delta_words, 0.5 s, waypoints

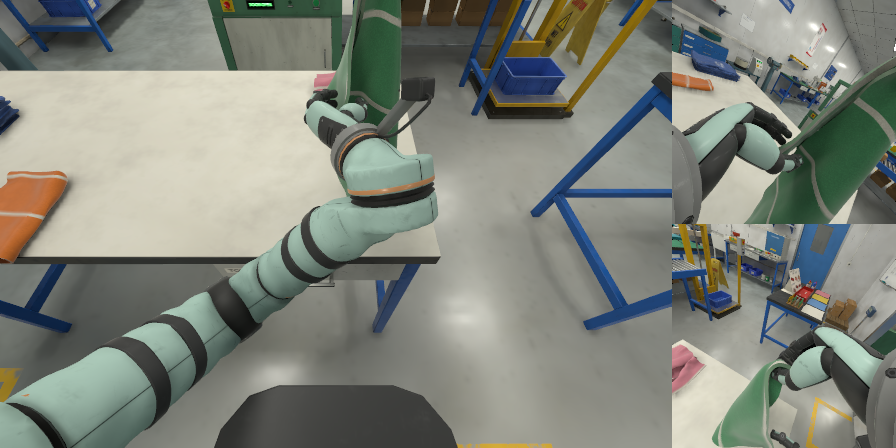R 62 65 404, -3 88 47, 100 0 5, 1, tips 12 34 103, 17 48 105, 3 48 106. L 12 229 361, 30 26 92, 95 0 -31, 25, tips 13 -19 104, 17 -58 106, 3 -57 105. Base. Head 0 46. Camera 1307, 0 83 56, 100 0 0

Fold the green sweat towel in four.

R near 1 ccw 1 close 1t502512495i500490496m500495497 L tipaway 0 close 16t500493500i501511500m500509500 B499500500 E500499
